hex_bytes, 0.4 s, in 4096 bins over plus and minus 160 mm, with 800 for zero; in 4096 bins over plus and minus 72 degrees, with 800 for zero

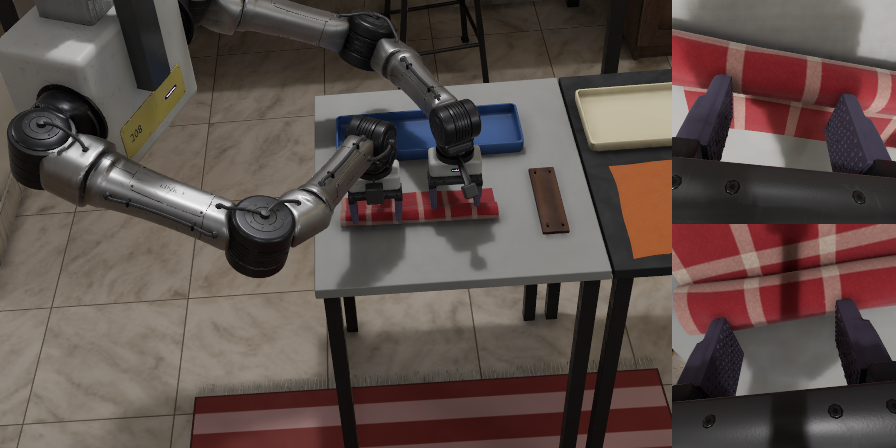R -34 1320 1371, 0 100 -5, 100 0 1, 70. L 116 1321 1400, -1 100 -5, -100 -1 -1, 70. Base. Camera 1359, -6 70 71, 100 8 0

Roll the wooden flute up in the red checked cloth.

95F7F97F98008057FE40F85780577C80080080040A800800800
